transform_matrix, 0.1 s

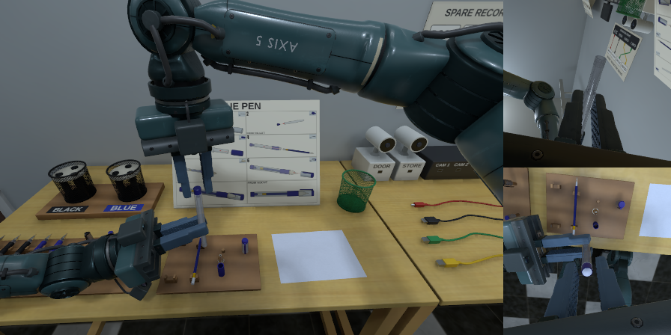R 394 69 234, 0 0 -100, 32 -95 0, 21. L 392 75 152, 25 -95 17, 97 26 1, 11. Base. Camera 118 -3 440, 84 -3 -54, -4 -100 0
right matrix: 0.946 0.324 0.002 0.394 0.324 -0.946 0.003 0.069 0.002 -0.002 -1.000 0.234; gripper: 0.021
left matrix: 0.052 0.967 0.251 0.392 -0.167 0.256 -0.952 0.075 -0.985 0.007 0.174 0.152; gripper: 0.011
base: 0.000 0.000 0.000

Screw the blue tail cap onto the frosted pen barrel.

right matrix: 0.752 0.659 0.001 0.394 0.659 -0.752 0.004 0.069 0.003 -0.002 -1.000 0.234; gripper: 0.000
left matrix: 0.051 0.967 0.251 0.392 -0.167 0.256 -0.952 0.075 -0.985 0.007 0.174 0.152; gripper: 0.000
